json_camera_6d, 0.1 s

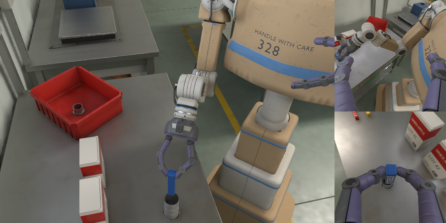R 15 164 796, -22 98 -4, -96 -20 19, 13, tips 0 -14 145, 0 16 146. L 317 -110 658, -69 -10 71, 54 -73 42, 126, tips 0 75 146, 0 -74 147. Camera 860, 0 -73 -68
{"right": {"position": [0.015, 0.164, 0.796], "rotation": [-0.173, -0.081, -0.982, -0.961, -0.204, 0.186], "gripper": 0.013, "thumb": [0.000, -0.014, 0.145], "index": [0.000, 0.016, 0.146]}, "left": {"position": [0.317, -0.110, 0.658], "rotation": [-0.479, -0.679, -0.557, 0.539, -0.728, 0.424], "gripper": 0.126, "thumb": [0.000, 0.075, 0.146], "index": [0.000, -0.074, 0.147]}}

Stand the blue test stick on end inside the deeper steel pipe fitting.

{"right": {"position": [0.015, 0.169, 0.792], "rotation": [-0.192, -0.092, -0.977, -0.957, -0.201, 0.207], "gripper": 0.001, "thumb": [0.000, 0.011, 0.131], "index": [0.000, -0.023, 0.121]}, "left": {"position": [0.317, -0.110, 0.658], "rotation": [-0.479, -0.679, -0.556, 0.539, -0.727, 0.425], "gripper": 0.126, "thumb": [0.000, 0.075, 0.146], "index": [0.000, -0.074, 0.147]}}
